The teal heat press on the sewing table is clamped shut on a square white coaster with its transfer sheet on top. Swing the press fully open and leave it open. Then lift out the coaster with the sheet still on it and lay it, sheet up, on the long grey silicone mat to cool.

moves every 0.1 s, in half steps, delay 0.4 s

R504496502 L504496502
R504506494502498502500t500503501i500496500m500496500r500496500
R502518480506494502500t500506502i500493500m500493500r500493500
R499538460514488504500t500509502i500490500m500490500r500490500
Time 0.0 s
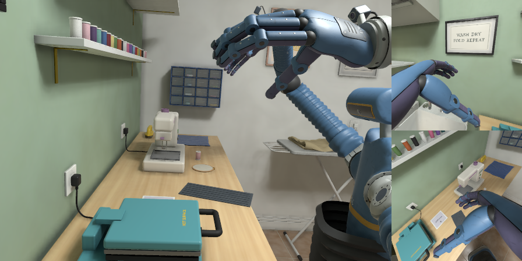C511 R538494535451567444458538582116t515473639i523611642m506611642r489611637e623512639 L518504360428553544568543559116t515527639i523389642m506389642r489389637e594604323

R497554442520484506500t500510501i500490500m500489500r500489500
R495568430524480507500t500509503i500489500m500489500r500489500
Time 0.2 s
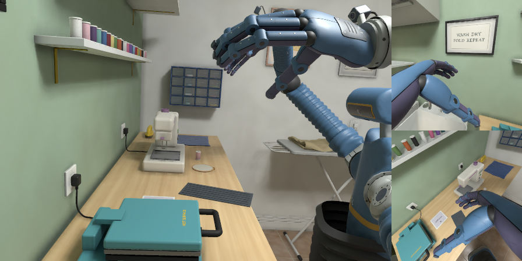C511 R538494535451567444458538582116t515473639i523611642m506611642r489611637e623512639 L519504360428554544568543559116t515527639i523389642m506389642r489389637e594604323

R494574424526478507500t500509501i500489500m500489500r500489500
R496578422526476507500t500512501i500489500m500489500r500489500
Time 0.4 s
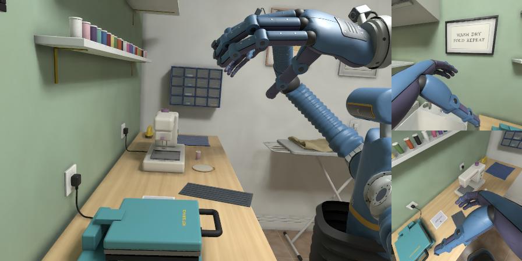C511 R538497532452568445455535582113t515477640i523605642m506606642r489606637e622512638 L519504360428554544568543559116t515527639i523389642m506389642r489389637e594604323

R496578420526476507500t500513500i500489500m500489500r500489500
R496578420526476509500t500505499i500489500m500489500r500489500e457500451
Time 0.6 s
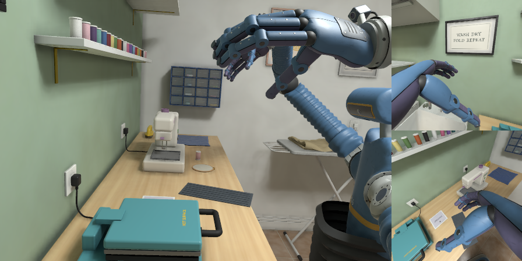C511 R537504526454572448449527582100t515484641i523599642m506599642r490599637e620513636 L519504360428554544568543559116t515527639i523389642m506389642r489389637e594604323

R496578418528476509500t500503500i500495500m500495500r500495500e457496445
R496578418528476507500t500503498i500496500m500496500r500496500e455498441
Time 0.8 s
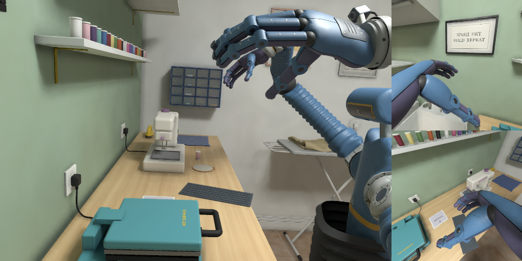C511 R536512518456576451442518579087t515490643i523591642m506592642r490592637e616513633 L518505360428554544568543559116t515527639i523389642m506389642r489389637e594604323

R496578418526476507500t500507499r500499500
R496580420526476507500t500503500
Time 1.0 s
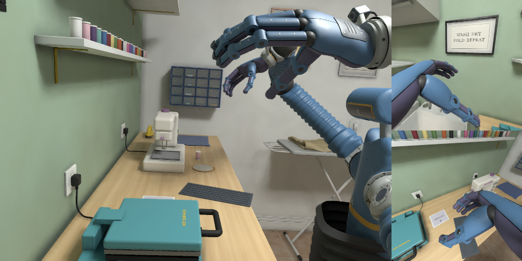C511 R535521509458579455435509575072t515498643i523584642m506585642r490585637e611513629 L518504360428554544568543559116t515527639i523389642m506389642r489389637e594604323

R496578420526476507500t500504500
R496578420526478509500t500505501i500496499m500498499
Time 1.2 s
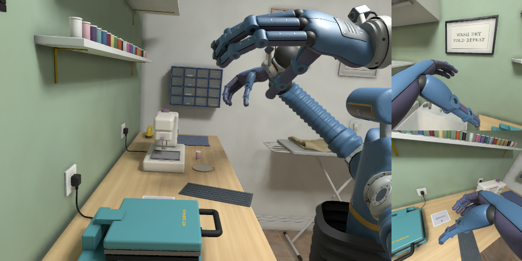C511 R535530501459582460428499570069t515496643i523580642m506581642r490581637e608513624 L519504360428554544568543559116t515527639i523389642m506389642r489389637e594604323

R496578418526476509500t500501500i500501500m500499500
R496578418526476507500t499500500i500501500m500501500
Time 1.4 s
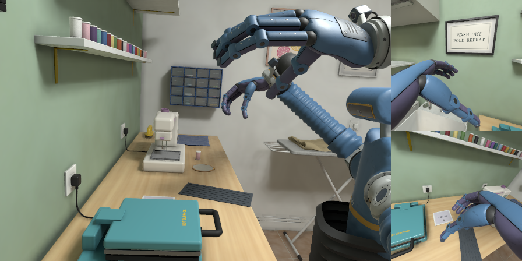C511 R534538492461585464423491563064t515500643i523579642m506579642r490580637e603513618 L519505360428554544568543559116t515527639i523389642m506389642r489389637e594604323

R496580420526476507500t500499500m500501501
R496580420526478509500m500501500
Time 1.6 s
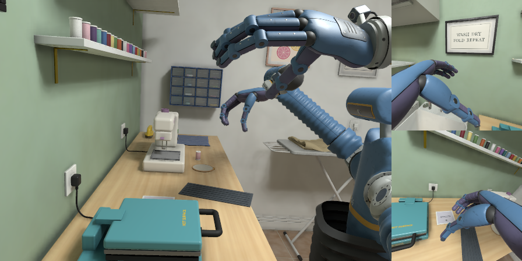C511 R533547484461587470418483555062t515502643i523579642m506579642r490580637e599513611 L518505360428554544568543559116t515527639i523389642m506389642r489389637e594604323

R498580420526476509500
R498578418526476509500
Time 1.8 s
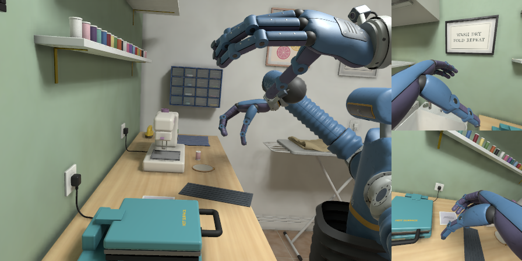C511 R532556476461589475414475545059t515504643i523578642m506578642r490580637e595513603 L519504360428554544568543559116t515527639i523389642m506389642r489389637e594604323

R498580418528476507500
R496576422526478507500e458540407
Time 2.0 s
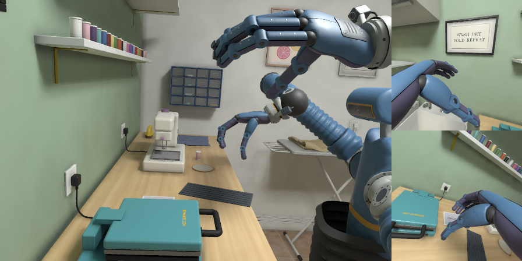C511 R532564468461590480412469535061t515503643i523579642m506579642r490580637e591514595 L518505360428554544568543559116t515527639i523389642m506389642r489389637e594604323

R497568430522480508500e452560419
R499556444518484506500e457562437
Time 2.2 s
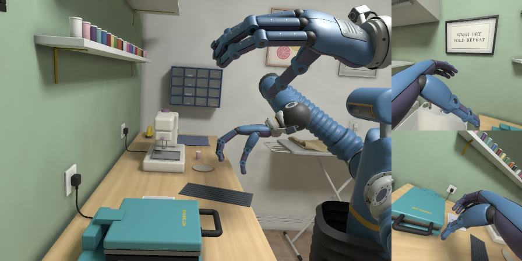C511 R531573459459590486410463524061t515503643i523579642m506579642r490580637e587515586 L518505360428554544568543559116t515527639i523389642m506389642r489389637e594604323

R501538460512488506500e463560455
R504520478506492504500e471550475
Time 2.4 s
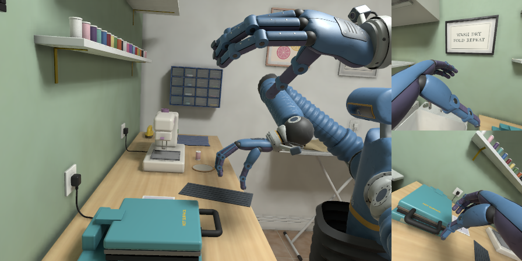C511 R530582451458590492410459513061t515503644i523579642m506579642r490580637e584516576 L519504360428554544568543559116t515527639i523389642m506389642r489389637e594604323

Re484530486
R502498502 L504494502
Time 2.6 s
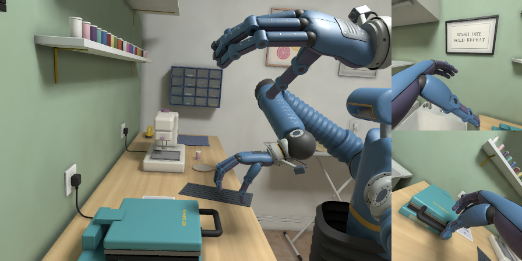C511 R530589444456590496410456503061t515503644i523579642m506579642r490580637e580521569 L518505360428554544568543559116t515527639i523389642m506389642r489389637e594603323

R502498502500500500500
hold
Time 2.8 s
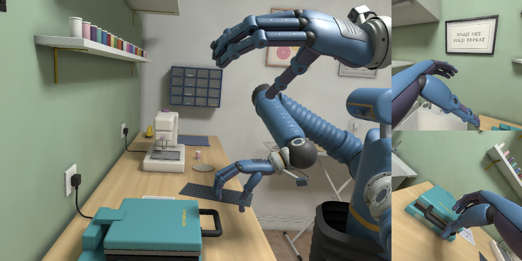C511 R529593440455589498411455498061t515503644i523579642m506579642r490580637e576526564 L518505360428554544568543559116t515527639i523389642m506389642r489389637e594603323

R500500502t500501500i500498500m500498500r500498500
R492512502t500504500i500495500m500495500r500495500
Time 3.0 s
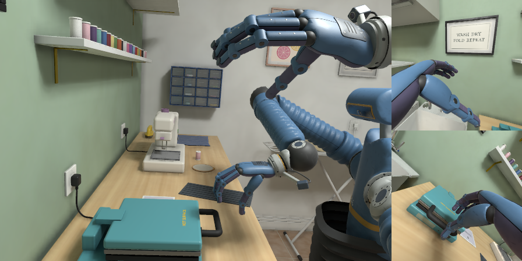C511 R529593440455589498411455497061t515503644i523579642m506579642r490580637e575529564 L519504360428554544568543559116t515527639i523389642m506389642r489389637e595603323

R482528502r500495500e474554495
R474544503t500505500i500495500m500495500r500495500e464578499
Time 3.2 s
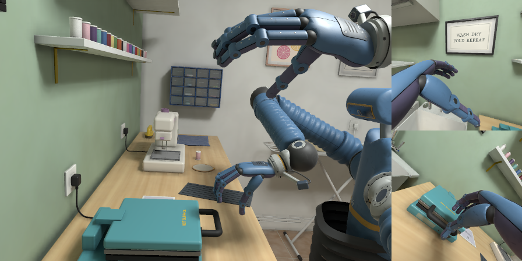C511 R529594440455589498411455497061t515503644i523579642m506579642r490580637e575529564 L519504360428554544568543559116t515527639i523389642m506389642r489389637e595603323

R470552503t500505500i500495500m500495500r500495500e468574497
R476546501502500502500t500505500i500495500m500495500r500495500e472572493
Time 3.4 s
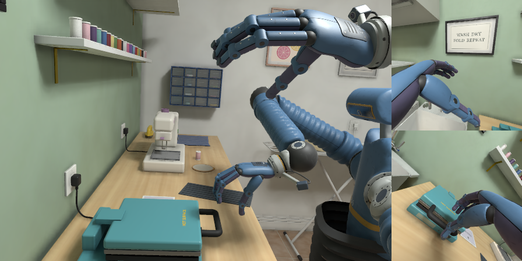C511 R529594440455589498411455497059t515504644i523578642m506578642r490579637e574530564 L518504360428554544568543559116t515527639i523389642m506389642r489389637e595603323

R484538500t499505500i500495500m500495500r500495500e474572497
R486530500t499505500i500495500m500495500r500495500e480560494
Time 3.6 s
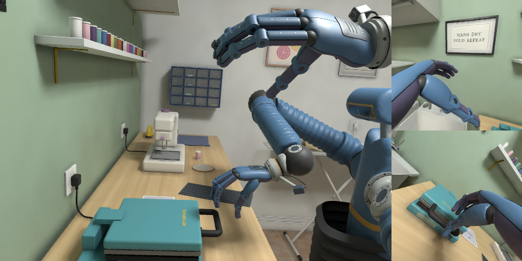C511 R527598440455589498411455497052t515507644i523574642m506575642r490575637e573533564 L519504360428554544568543559116t515527639i523389642m506389642r489389637e595603323

R488522502t500505500i500495500m500495500r500495500e490532490
R494512502t500505500i500495500m500495500r500495500
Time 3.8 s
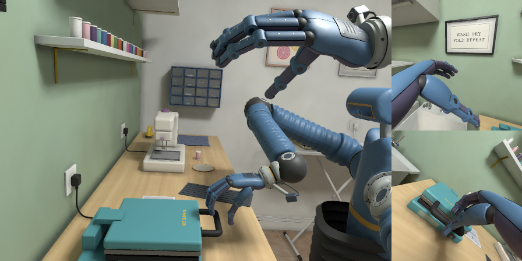C511 R523604440455589498411455497045t515511644i523571642m506571642r490572637e569541564 L518505360428554544568543559116t515527639i523389642m506389642r489389637e595603323

Rt500501500i500495500m500495500r500495500
R500498502t500499500i500495500m500495500r500495500
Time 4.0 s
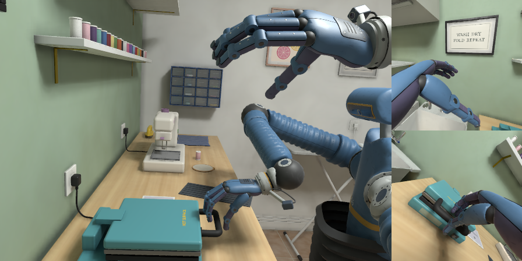C511 R521608440454589499411454496038t515515644i523568642m506568642r490569637e567548565 L518504360428554544568543559116t515527639i523389642m506389642r489389637e594603323

Ri500495500m500495500r500495500
Ri500495500m500495500r500495500
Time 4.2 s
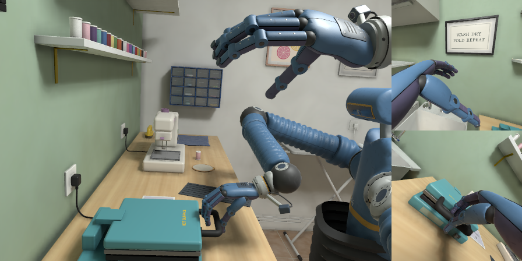C511 R520610440454589499411454496032t515518644i523565642m506565642r490566637e566551565 L518504360428554544568543559116t515527639i523389642m506389642r489389637e595603323

Ri500495500m500495500r500495500
Ri500495500m500495500r500495500
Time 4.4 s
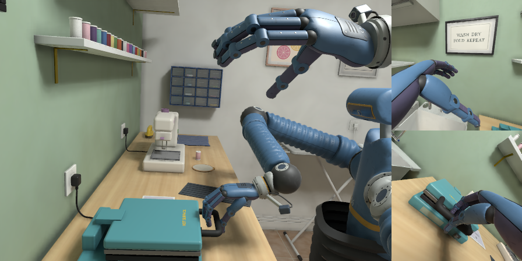C511 R520610440454589499411454496029t515518644i523562642m506562642r490563637e566551565 L519504360428553544568543559116t515527639i523389642m506389642r489389637e595603323

Ri500495500m500495500r500495500
Ri500495500m500495500r500495500
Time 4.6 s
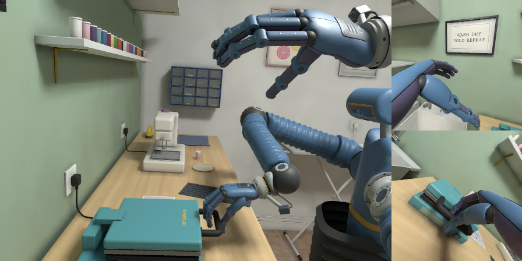C511 R520610440454589499411454496027t515517644i523559642m506559642r490560637e566551565 L518504360428554544568543559116t515527639i523389642m506389642r489389637e595603323

Ri500495500m500495500r500500499
Ri500495500m500495500r500501499
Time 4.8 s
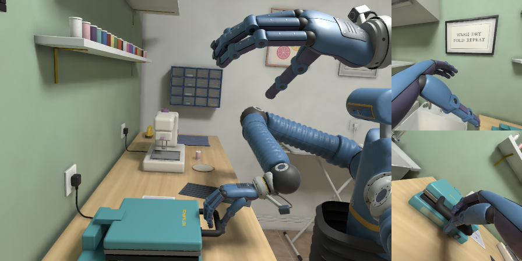C511 R520610440454589499411454496024t515517644i523556642m506556642r490557638e566551565 L518504360428554544568543559116t515527639i523389642m506389642r489389637e595603323

Ri500497500m500495500
Rt501511501i499495497m500498498r500498499
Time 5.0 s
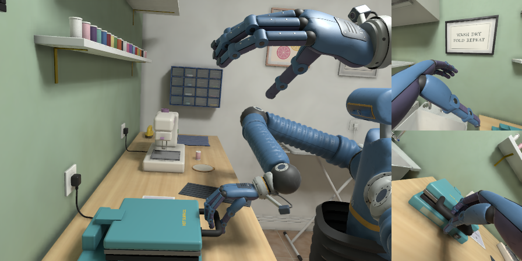C511 R520610440454589499411454496021t515517644i523552642m506553642r490555638e566551565 L518504360428554544568543559116t515527639i523389642m506389642r489389637e595603323

Rt502530500i497487493m500494496r500497499
Rt503547495i495479488m500490493r500495498
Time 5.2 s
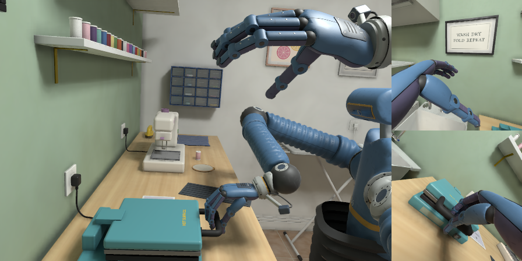C511 R520610440454589499411454496019t515516644i523550643m506550642r490555638e566551565 L518504360428554544568543559116t515527639i523389642m506389642r489389637e595603323

R500490502t503547493i494478487m499488493r500494498
R500478502i495477486r500493497
R498466502t504540492m499488492r501492497
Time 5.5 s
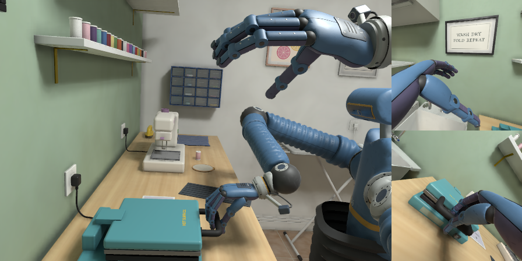C511 R520610440454589499411454496017t515517645i523549643m506548643r490555637e566551565 L518504360428554544568543559116t515527639i523389642m506389642r489389637e595603323

R498454502498500502500t504543491i494478487m500489493r501494498
R498432502t504544492
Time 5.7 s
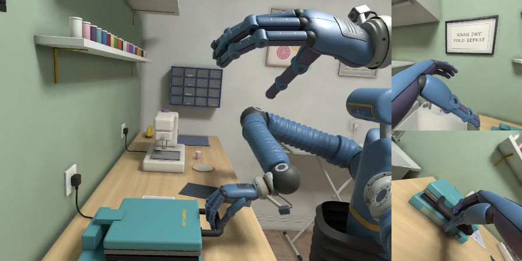C511 R520611440454589499411454496009t515524646i523549642m506549642r489555637e566551565 L519504360428554544568543559116t515527639i523389642m506389642r489389637e595603323

R494410502498502504500
R486398502498502504500
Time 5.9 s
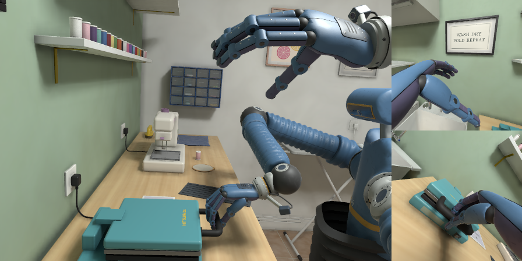C511 R520610440454589499411454496008t514526646i524548642m505548642r489555637e566551565 L518505360428554544568543559116t515527639i523389642m506389642r489389637e595603323

R478390500498500504500r500493497e512466496
R470382501500500504500
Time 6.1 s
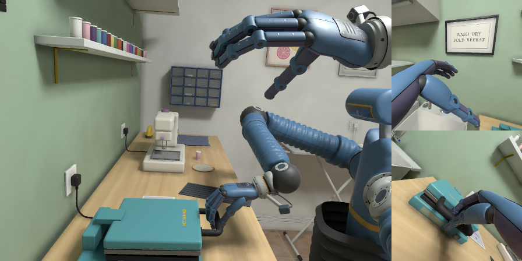C511 R520609440454589499411454496010t514523646i522548642m506547642r490554637e566550565 L518505360428554544568543559116t515527639i523389642m506389642r489389637e595603323

R460382501500500506500e528432487
R452384501498500508500e536418483
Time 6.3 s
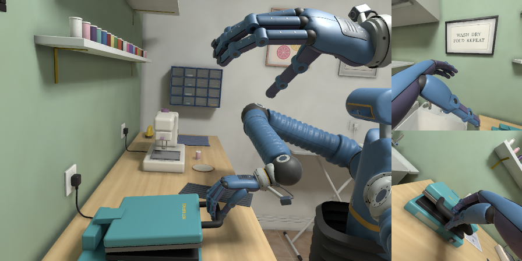C511 R520602440453588499412453496007t514526646i524548642m506548642r490554638e567546565 L519504360428553544568543559116t515527639i523389642m506389642r489389637e595603323

R444386501498502508500
R438392499498500508500
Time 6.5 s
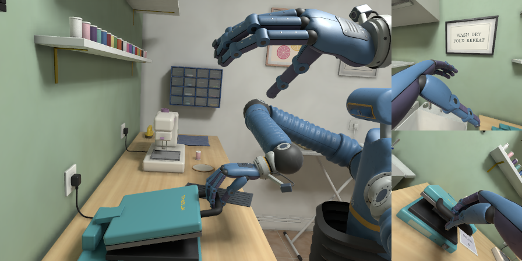C511 R518592440452588499412452496006t514527646i524548642m506547642r490554638e569543566 L519504360428553544568543559116t515527639i523389642m506389642r489389637e595603323

R432398499498500508500
R426404500500500508500
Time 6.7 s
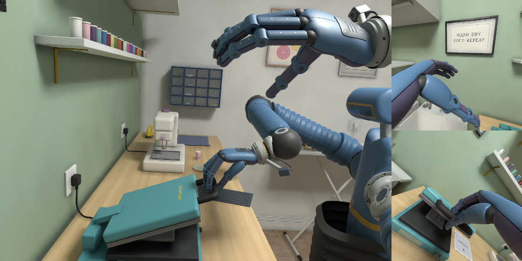C511 R515582439452588499413452496006t514527646i524549642m506547642r489554638e571536566 L519504360428554544568543559116t515527639i523389642m506389642r489389637e595603323

R420410500500500508500e525454461
R418416500500500510500e523458457
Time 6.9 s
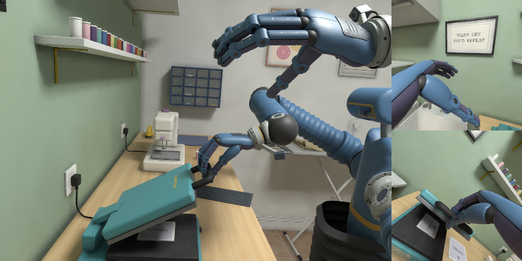C511 R510571439450587499413450496004t513529646i524549643m506547642r489555639e575529565 L519504360428553544568543559116t515527639i523389642m506389642r489389637e594603323

R416422500498500510500
R426436500498500508500r501490495
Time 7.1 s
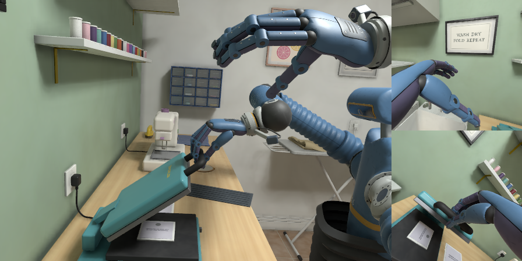C511 R504561439449586498414449497003t513531646i524550643m506547642r489555639e576526564 L519504360428554544568543559116t515527639i523389642m506389642r489389637e594604323

R440450499
R456462499500500508500
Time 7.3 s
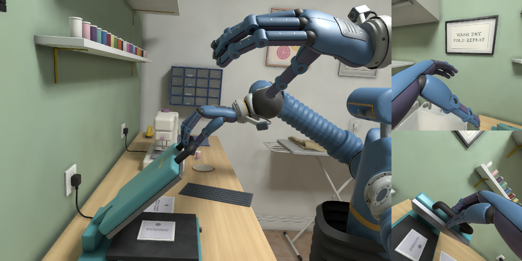C511 R497553439448585499415448496001t513533646i524550643m506547642r489555639e578522561 L518504360428554544568543559116t515527639i523389642m506389642r489389637e594604323

R466468501
R472472501
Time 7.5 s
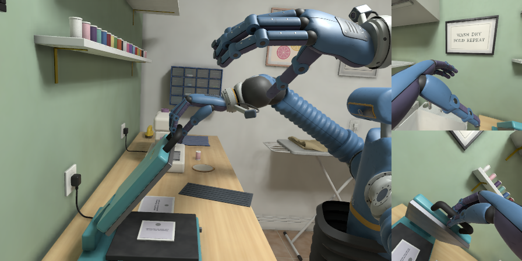C511 R488546439446584499416446497000t513534646i524551643m506548642r489555639e580519558 L519504360428554544568543559116t515527639i523389642m506389642r489389637e594604323

R474474501
R482476500
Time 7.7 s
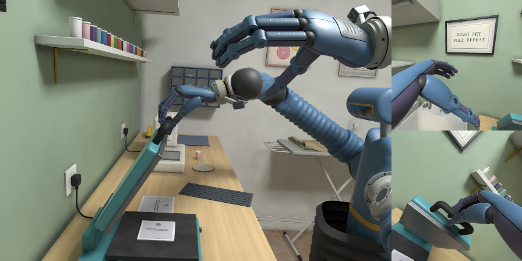C511 R482541438446584499416446497000t513536646i524551643m506548642r490555639e580520555 L518505360428554544568543559116t515527639i523389642m506389642r489389637e594603323

hold
hold
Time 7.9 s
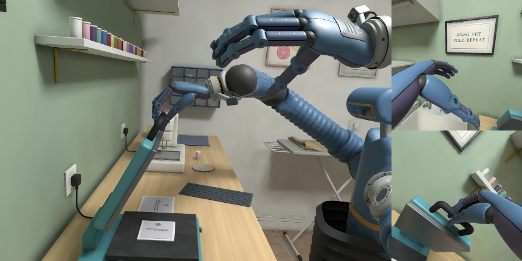C511 R478539438445584499416445497000t513536646i524551643m506548642r490555639e580520554 L518504360428554544568543559116t515527639i523389642m506389642r489389637e594603323

R494482502500500506500
hold
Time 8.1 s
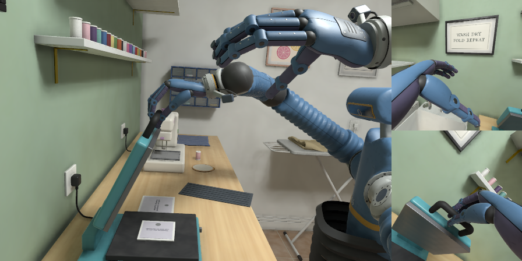C511 R475538438445583499417445497000t513536646i524551643m506548642r490555639e579520552 L518504360428554544568543559116t515527639i523389642m506389642r489389637e594603323

hold
Rt503524495i495483491m500493495r500494497
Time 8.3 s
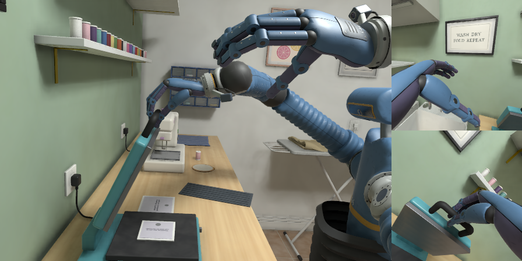C511 R475538438445583499417445497000t513535646i524551643m506547642r490555639e579521552 L519504360428554544568543559116t515527639i523389642m506389642r489389637e594603323

R496480502t501507499i499495498m500498499r500498499
R496478502t501500500i501500500m500501500r500501500
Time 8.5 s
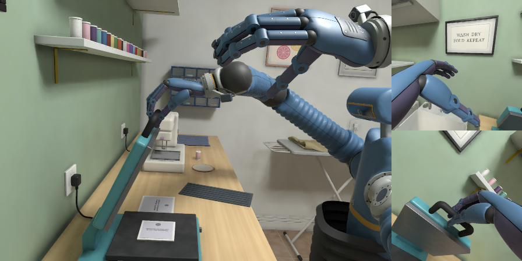C511 R475538438444583499417444497000t513535646i524551643m506547642r490555639e579521552 L519504360428554544568543559116t515527639i523389642m506389642r489389637e594603323

R498476502t501501501i501500500
Rt501505501i500501500m500500499r500501499
R506480504t501507500m500500499r500501499
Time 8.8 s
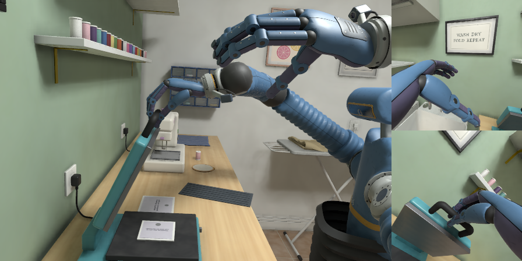C511 R475538438444583499417444497000t512534646i523551643m506547642r490555639e579520552 L519504360428554544568543559116t515527639i523389642m506389642r489389637e594603323

R512468504t501505499i500504499m500503498r500504500
R520452504t502499499i500508499m499509498r500507499
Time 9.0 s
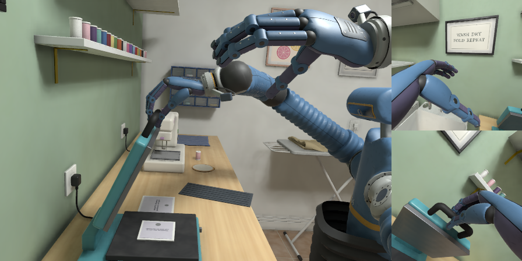C511 R474536438443582498418443497009t512527646i524552644m506549643r490556640e580520552 L518504360428554544568543559116t515527639i523389642m506389642r489389637e594603323

R538440503500500500500t503494499i500513498m499514498r500508499
R556444505500500496500t503488498i499514499m499517498r500509499
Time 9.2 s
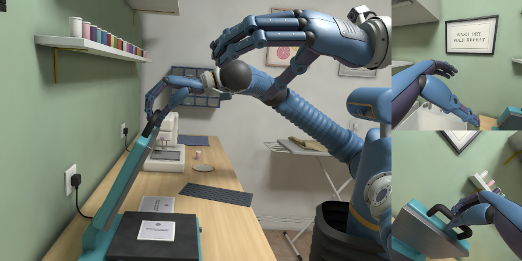C511 R474536438443582499418443497010t512526647i524552644m506549643r490556639e580520552 L518505360428554544568543559116t515527639i523389642m506389642r489389637e594603323

R578474504500500492500t502484498i499511500m500513500r500509500e532456503
R594506506500500488500t500486498i499509500m500509500r500510500e534454513
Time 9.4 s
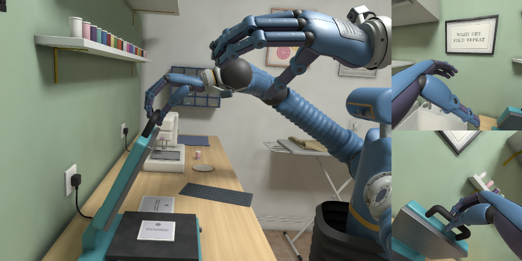C511 R475533438443582499418443497017t512523646i524555643m506554644r490558639e580519552 L518505360428554544568543559116t515527639i523389642m506389642r489389637e594603323

R602528504500500484500t500488498i500509500m501508501r500510500
R594544506502500480500t500489498i500510500m501510501r500511499
